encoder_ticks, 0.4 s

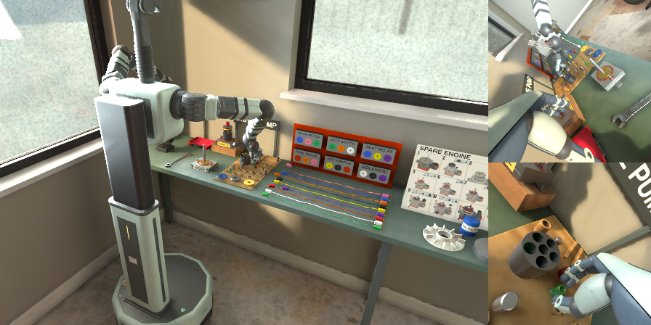R joints 84 45 53 91 19 30 -53, 539 -260 816, 0 0 -100, 100 -1 0, 21, tips 12 23 104, 20 56 106, 5 57 106, -8 34 55. L joints 124 36 24 89 4 -44 -102, 519 206 1013, 0 0 -100, -7 100 0, 81, tips 13 10 103, 18 -89 104, 3 -89 105, -11 -90 102. Torso joints 817. Base. Camera -927 -934 1638, 79 40 -46, 46 -89 2
2998,2564,2649,3082,2265,2389,1441,21,12,23,104,20,56,106,5,57,106,-8,34,55,3454,2454,2320,3056,2090,1549,884,81,13,10,103,18,-89,104,3,-89,105,-11,-90,102,817,0,0,2048

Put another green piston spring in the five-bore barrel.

2995,2562,2647,3078,2259,2389,1439,16,12,25,104,20,51,106,5,53,106,-8,34,55,3454,2454,2320,3056,2090,1549,884,81,13,10,103,18,-89,104,3,-89,105,-11,-90,102,817,0,0,2048
